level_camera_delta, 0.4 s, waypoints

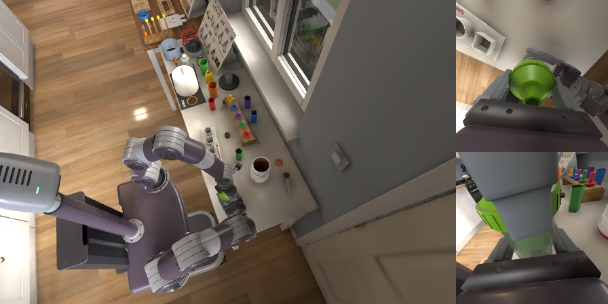R -67 1163 333, -44 22 87, 89 1 45, 71. L -59 1089 320, 0 100 0, 61 -1 -79, 81. Base. Camera 1228, -4 90 43, 100 5 0

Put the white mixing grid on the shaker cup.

R500500500501495500523 L499500500500504500513 B500500500
